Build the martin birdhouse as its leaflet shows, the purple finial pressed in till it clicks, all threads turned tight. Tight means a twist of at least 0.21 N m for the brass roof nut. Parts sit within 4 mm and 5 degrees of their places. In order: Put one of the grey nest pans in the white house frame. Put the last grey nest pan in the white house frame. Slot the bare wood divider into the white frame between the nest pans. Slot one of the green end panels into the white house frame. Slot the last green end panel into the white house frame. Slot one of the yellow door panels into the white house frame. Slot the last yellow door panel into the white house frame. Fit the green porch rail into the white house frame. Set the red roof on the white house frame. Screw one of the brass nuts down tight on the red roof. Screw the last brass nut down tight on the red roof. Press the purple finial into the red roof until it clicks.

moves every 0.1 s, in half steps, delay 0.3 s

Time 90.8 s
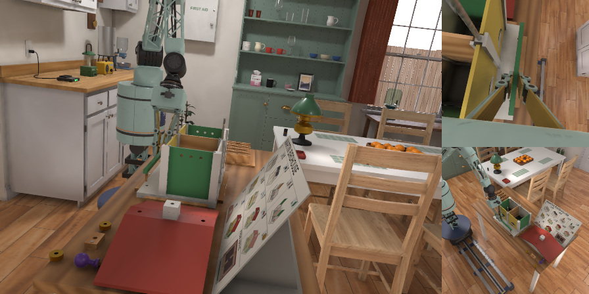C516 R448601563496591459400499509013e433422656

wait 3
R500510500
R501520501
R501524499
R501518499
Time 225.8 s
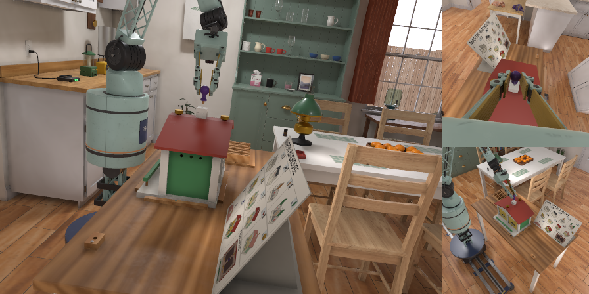C516 R485535552500568427400501501029e437374644

R500512500
R500512500
hold
hold
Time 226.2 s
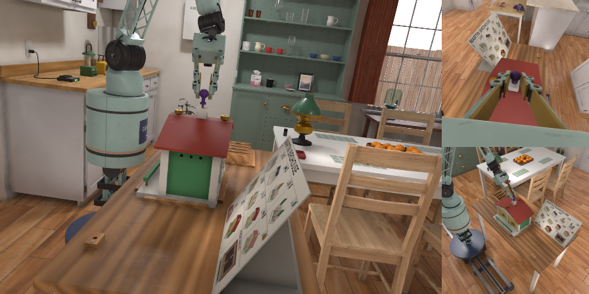C516 R484538552502568427400503500029e438375642

hold
R500506500
R500514500
R500516500
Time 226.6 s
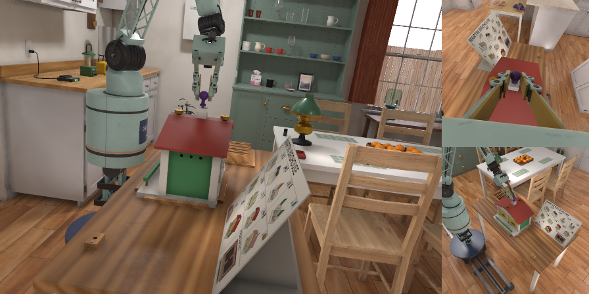C516 R484540552502568427400503500029e440376641

R500516500
R500522500
R500526500
R500524500
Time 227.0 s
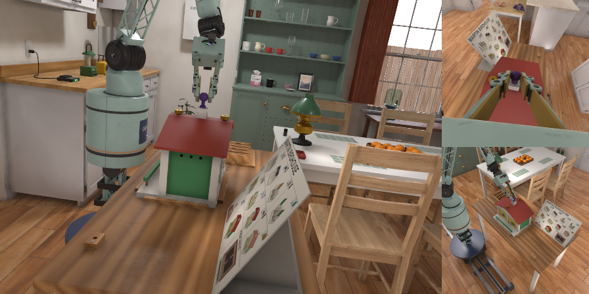C516 R484541552502567426400503500029e441376640

hold
hold
hold
hold
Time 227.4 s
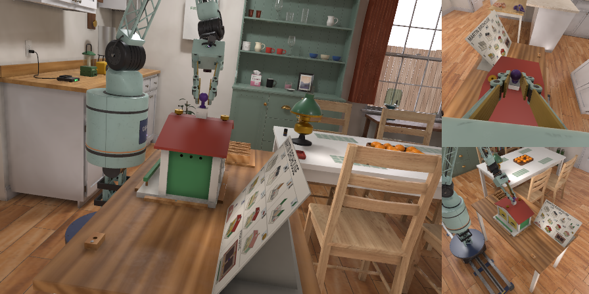C516 R484543552502567426400503500030e444378639

R500504500
R500498500
R500496500
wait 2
R500496500500500500516
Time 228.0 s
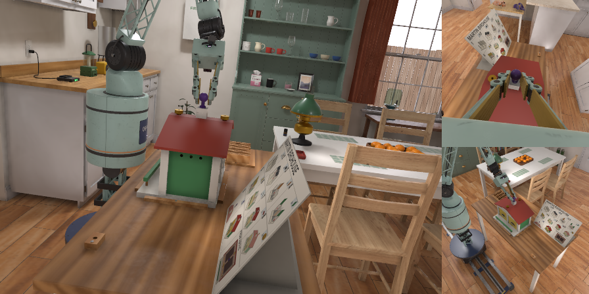C516 R484543552502568427400503500029e443377639

hold
hold
hold
hold
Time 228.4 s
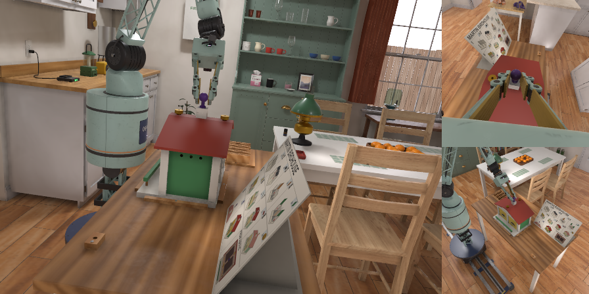C516 R484543552502569427400503500029e442377639

hold
hold
hold
R499486513
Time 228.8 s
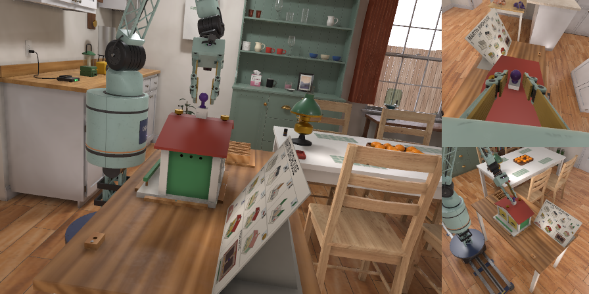C516 R484542552502568427400503500046e442377640

R500468530
R497444550
R499426559
R496410560
R498400555
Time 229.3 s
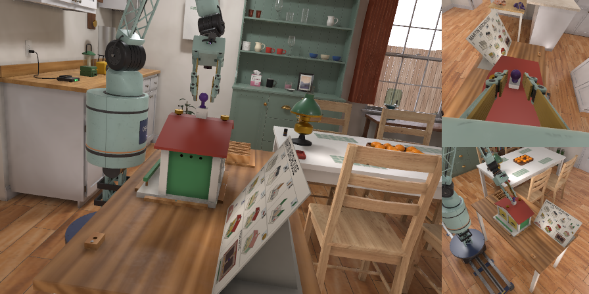C516 R484539555502568427400503500046e439375643

R499400548
R500404541
R498422531
R501446520
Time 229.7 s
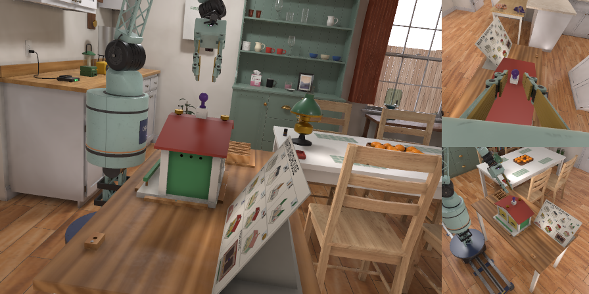C516 R484522567502568427400503500046e422367658

R502472510499502501500
hold
hold
hold
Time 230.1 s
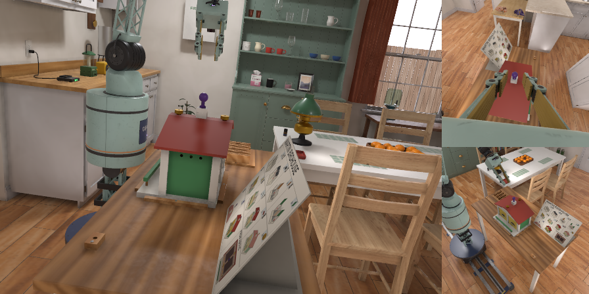C516 R483506574502569427400503500046e406363668

hold
R500500500
hold
hold
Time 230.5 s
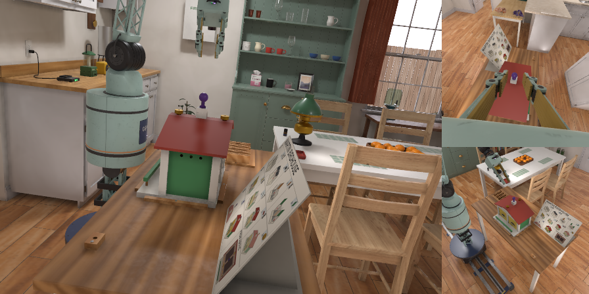C516 R484504574501568427400503501046e405363668

hold
hold
hold
hold
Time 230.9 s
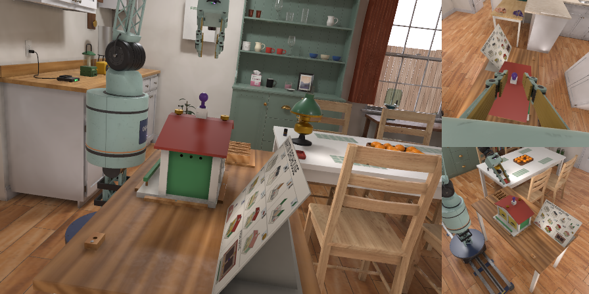C516 R484504574501568427400503501046e405363668

hold
hold
hold
hold
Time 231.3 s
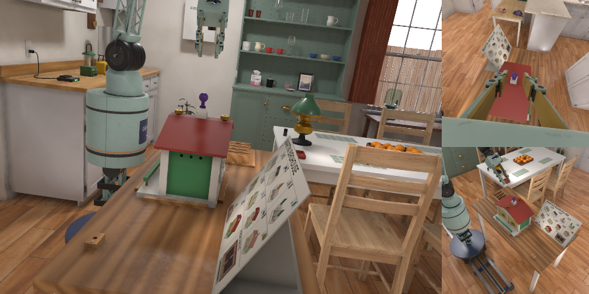C516 R484504574501568427400503501046e405363668

done
